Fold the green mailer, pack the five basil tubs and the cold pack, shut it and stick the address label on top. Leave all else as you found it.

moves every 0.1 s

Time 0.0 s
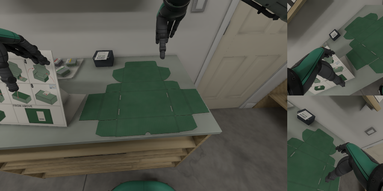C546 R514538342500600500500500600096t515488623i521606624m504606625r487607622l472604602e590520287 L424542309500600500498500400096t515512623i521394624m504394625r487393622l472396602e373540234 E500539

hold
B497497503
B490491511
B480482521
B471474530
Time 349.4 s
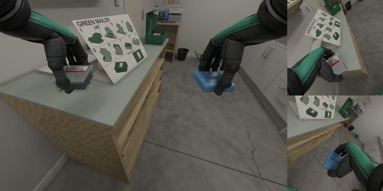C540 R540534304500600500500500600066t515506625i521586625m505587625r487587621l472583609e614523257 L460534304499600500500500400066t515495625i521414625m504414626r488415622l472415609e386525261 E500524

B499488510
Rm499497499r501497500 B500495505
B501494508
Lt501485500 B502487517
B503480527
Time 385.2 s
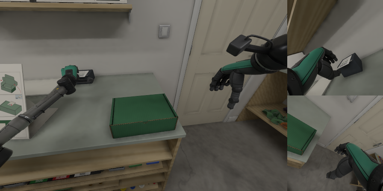C534 R565551322501600501500499600083t515498625i521595625m504596625r488596622l473597606e620550253 L395571409470562573523579443031t515476625i521430625m504430625r488429621l472427609e405565275 E500524

L499504504t500499500r500501500l500501500
L497509510
L494514516i500501500m500501500
L492516520
L493514520
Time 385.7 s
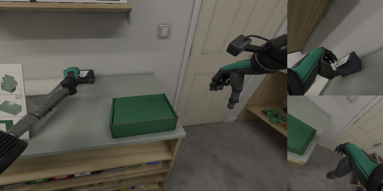C534 R565551322501600501500499600083t515498625i521595625m504596625r488596622l473597606e620550253 L392576415470561573523579443030t515476625i521431625m504431625r488430621l472428609e414563281 E500524

L496510515
L499505507500501500500
hold
hold
hold
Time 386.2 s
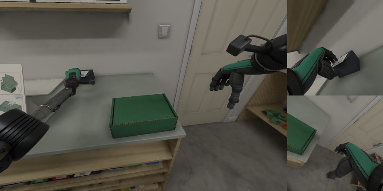C534 R565551322501600501500499600083t515498625i521595625m504596625r488596622l473597606e620550253 L391579419471561573523579443029t515476625i521431625m504431625r488430621l472428609e424556288 E500524

hold
hold
Le511491505
L499499500
hold
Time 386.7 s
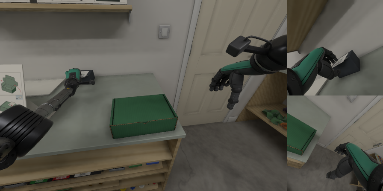C534 R565551322501600501500499600083t515498625i521595625m504596625r488596622l473597606e620550253 L390579420471561574523579443029t515476625i521431625m504431625r488430621l472428610e427554289 E500524

hold
hold
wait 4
Lt500495500i500505500m500505500r500505500l500505500
hold
Lt500495500i500505500m500505500r500505500l500506500
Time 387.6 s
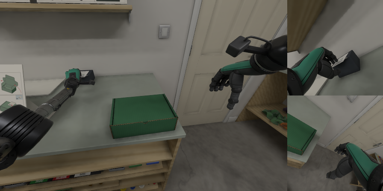C534 R565551322501600501500499600083t515498625i521595625m504596625r488596622l473597606e620550253 L390579420471561573523579443022t515472625i521435625m504435625r488434621l472432610e427554289 E500524

Lt500495500i500505500m500505500r500505500l501506500
Lt500496500i500505500m500505500r500505500l501506500
Lt500495500i500505500m500505500r500505500l500506500
Lt500495500i500505500m500505500r500505500l500506500
Lt499495500i500505500m500505500r500505500l500506500
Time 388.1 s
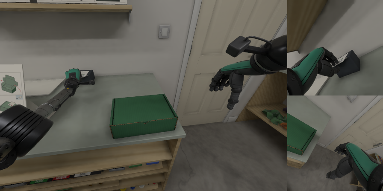C534 R565551322501600501500499600083t515498625i521595625m504596625r488596622l473597606e620550253 L390579420471561573523579443009t516465625i521442626m504442626r488441622l472441610e427554289 E500524

Lt499495500i500506500m500505500r500505500l500506500
Lt500495500i500506500m500505500r500505500
Lt500495500m500505500r500505500
Lt500496499i500503499m500502499
Lt501491497i500506498m500503499
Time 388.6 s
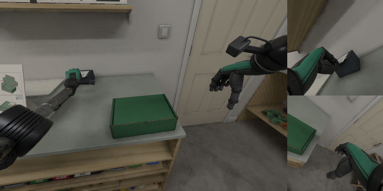C534 R565551322501600501500499600083t515498625i521595625m504596625r488596622l473597606e620550253 L390579420471561573523579443000t515459625i521448626m504449625r488449622l472447610e427554289 E500524

Lt501487495i499508497m500503498
Lt501491497i499506498m500503499
L501500500t501494498i499504498m500500499r500499500l500499500e498503499
Lt501498499i500502499m500499500r500498500e491509496
L500500499t500507500i501491501m500492500r500492500l500493500
L500500498t500504500i501496500m500497500r500497500l500497500
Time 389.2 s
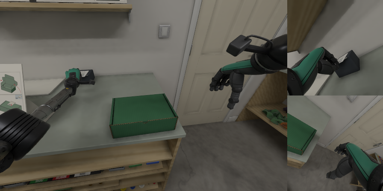C534 R565551322501600501500499600083t515498625i521595625m504596625r488596622l473597606e620550253 L391579419471561573523579443000t514458624i521447626m504448625r488446622l472445610e424556288 E500524

L500499497t501507501i500494500m500493501r500494500l500494500
L500499497t501503501i500499500m500498501r500498500l500498500
L501499498t500507500i500494499m500493500r500493500l500493500
L501499498500499500500t500502500i500498500m500499500r500499500l500499500
L501500498t500506500i500495500m500494500r500495500l500494500
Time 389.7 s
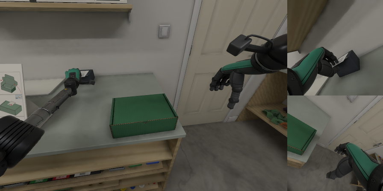C534 R565551322501600501500499600083t515498625i521595625m504596625r488596622l473597606e620550253 L391578418470561573523579443012t515467624i521439625m504440625r488439622l472437610e421560285 E500524

Lt500508500i500492500m500491500r500492500l500492500
Lt500508500
L500499499
hold
hold
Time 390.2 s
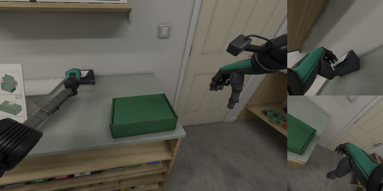C534 R565551322501600501500499600083t515498625i521595625m504596625r488596622l473597606e620550253 L391579418470561573523579443028t515475624i521432625m504431625r488431622l472429610e420561285 E500524

hold
hold
hold
L499500500
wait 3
L500499499 B501500500
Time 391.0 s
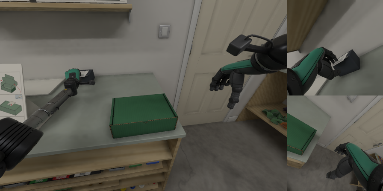C534 R565551322501600501500499600083t515498625i521595625m504596625r488596622l473597606e620550253 L391579418470561573523579443029t515475624i521431625m504431625r488431622l472429610e420561285 E500524

L500499497 B503500500
L499500494 B506499500
L498501491 B509499500
L498500489 B511498500
L498500488 B513498500
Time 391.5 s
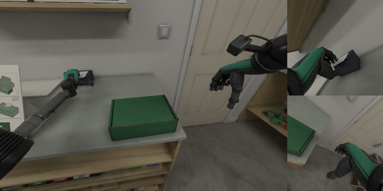C534 R565551322501600501500499600083t515498625i521595625m504596625r488596622l473597606e620550253 L391579414470561573523579443029t515475624i521431625m504431625r488431622l472429610e413565280 E500524

L498499487 B514498500
L498499487 B513498500
L497500489 B512498501
L498499490 B510499501
L499499493 B508499500
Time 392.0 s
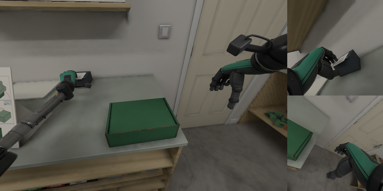C534 R565551322501600501500499600083t515498625i521595625m504596625r488596622l473597606e620550253 L389579408470561573523579443029t515475624i521431625m504431625r488431622l472429610e406569274 E500524

L500500496
hold
L500498498
hold
hold
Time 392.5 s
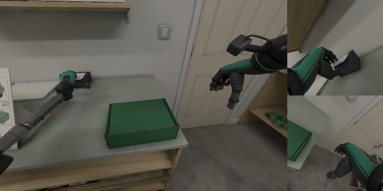C534 R565550322501600501500499600083t515498625i521595625m504596625r488596622l473597606e620550253 L390578407470561573523579443029t515475624i521431625m504431625r488431622l472429610e405569273 E500524

hold
hold
hold
L499500503
L497500507
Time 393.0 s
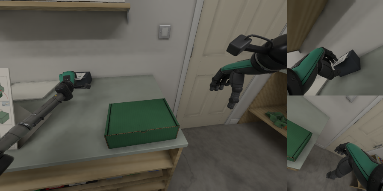C534 R565551322501600501500499600083t515498625i521595625m504596625r488596622l473597606e620550253 L389579407470562573523579443029t515475624i521431625m504431625r488431622l472429610e406569273 E500524

L496501511
L496501513
L497501510
L498500506
L499500502
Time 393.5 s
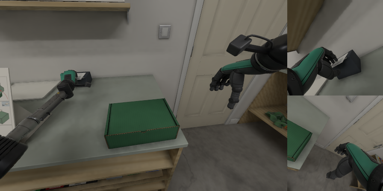C534 R565551322501600501500499600083t515498625i521595625m504596625r488596622l473597606e620550253 L387579413470562573523579443029t515475624i521431625m504431625r488431622l472429610e412566279 E500524

L500499501500501500500
hold
Lt500495500i500505500m500505500r500505500l500506500
hold
Lt500495500i500505500m500505500r500505500l501506499
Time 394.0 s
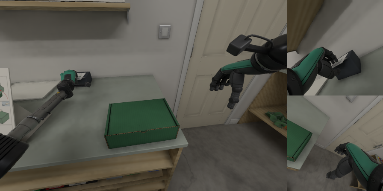C534 R565551322501600501500499600083t515498625i521595625m504596625r488596622l473597606e620550253 L387579413471562573522579443022t515472624i521435625m504434625r488435622l472433610e412566279 E500524

Lt500496500i500505500m500505500r500505500l501507499
Lt500496500i500505500m500505500r500505500
Lt500496500i500505500m500505500r500505500l500504500
Lt500496500i500505500m500505500r500505500l500504500
Lt500496500i500505500m500505500r500505500l500504500
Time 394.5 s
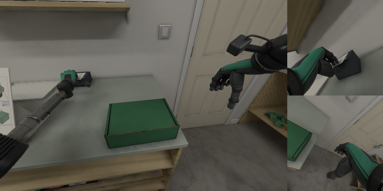C534 R565551322501600501500499600083t515498625i521595625m504596625r488596622l473597606e620550253 L387579413471562573522579443009t515466624i521442626m504442625r488442622l473441609e412566279 E500524

Lt500495500i500505500m500505500r500505500l500504500
Lt500495500i500501500m500501500r500505500l500504500
Lt500495500r500504500
Lt500493499m500499499l500502500
Lt500494498i499506498m500503499r500504500l500503500
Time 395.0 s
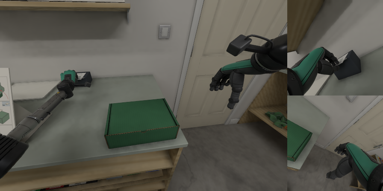C534 R565551322501600501500499600083t515498625i521595625m504596625r488596622l473597606e620550253 L387579413471561573522579443003t515462625i521444626m504444625r487448622l472447609e412566279 E500524

Lt501489496i499509497m500505499r500502499
Lt501487495m500505499r500503499
Lt501490497i500504499m500503499
hold
Lt501490497i500505499
Lt501489496i500505498m501504498
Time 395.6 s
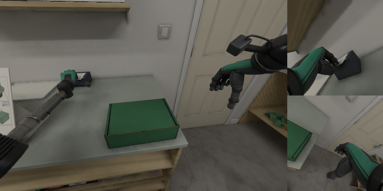C534 R565551322501600501500499600083t515498625i521595625m504596625r488596622l473597606e620550253 L387579413471561573522579443001t515462625i521447626m504445625r487449622l472449609e412566279 E500524

Lt502487495
Lt502486495i499506497
hold
Lt501485495i499507498m500505498r501503499
L500500499
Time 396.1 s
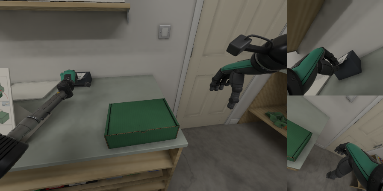C534 R565551322501600501500499600083t515498625i521595625m504596625r488596622l473597606e620550253 L387579413471561573522579443001t515462624i521447625m504445625r487449622l472449609e412566279 E500524

L500498498
L501495495
L502490492
L504484489500499499500
L505479487t501489495i499509496
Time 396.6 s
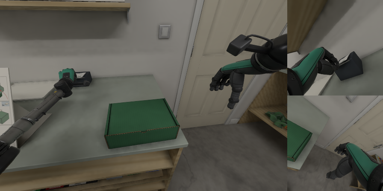C534 R565551322501600501500499600083t515498625i521595625m504596625r488596622l473597606e620550253 L388575410470561573523579443000t515458624i521447626m504447625r488451621l472449609e407567276 E500524

L506475486
L507471483
L508467480e477491485
L510463477e477488485
L518464476500501500500
